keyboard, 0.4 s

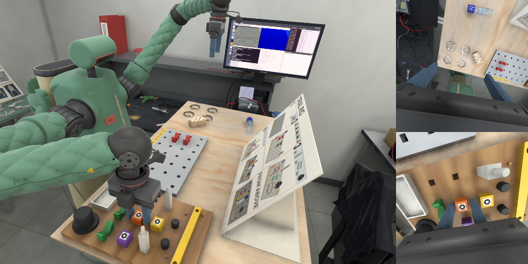R -120 465 347, 0 100 0, 95 0 -32, 36. L 87 180 985, 0 100 0, -27 0 -96, 110. Base. Camera 1581, 3 52 85, 100 -6 0

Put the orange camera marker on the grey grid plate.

R> f4 w1
